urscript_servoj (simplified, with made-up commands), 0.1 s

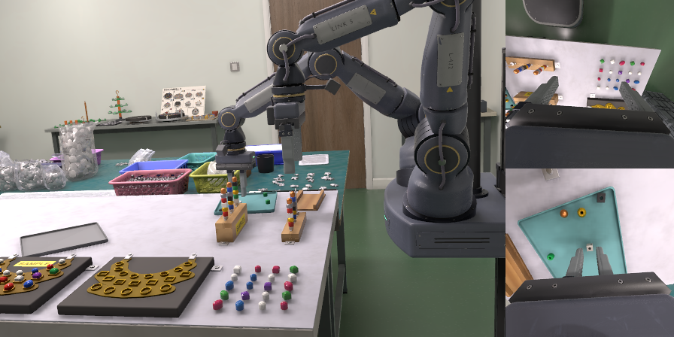R joints -31 64 -43 66 21 62 93, 598 -116 898, 0 0 -100, 100 -10 0, 22. L joints -6 0 -14 105 -21 73 -2, 363 330 1079, 0 0 -100, 0 100 0, 110. Torso joints 525. Base. Camera 208 1390 1297, 22 -95 -21, -98 -20 -8
right: servoj([-0.5398, 1.1199, -0.7483, 1.1531, 0.3582, 1.0840, 1.6253])
right: rq_move(203)
left: servoj([-0.0985, 0.0061, -0.2390, 1.8255, -0.3616, 1.2778, -0.0406])
left: rq_move(0)
set_torso([0.525])
set_base([0.000, 0.000, 0.0000])

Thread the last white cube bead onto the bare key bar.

right: servoj([-0.5379, 1.1243, -0.7471, 1.1535, 0.3595, 1.0786, 1.6259])
